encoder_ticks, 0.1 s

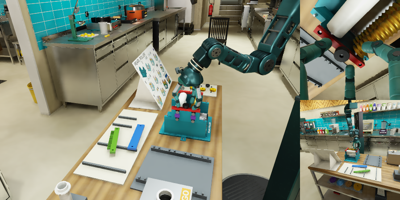R joints -85 20 97 -13 -79 -161, 143 462 165, -1 1 -100, -43 -90 0, 55, tips 0 -44 155, 28 16 153, -28 16 152. Torso joints 824. Base. Camera -518 921 603, 81 -35 -47, -40 -91 -3
1075,2270,3155,1898,1153,217,55,0,-44,155,28,16,153,-28,16,152,824,0,0,2048

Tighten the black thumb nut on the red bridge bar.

1074,2285,3129,1892,1163,223,45,0,-38,153,23,13,153,-24,14,152,824,0,0,2048
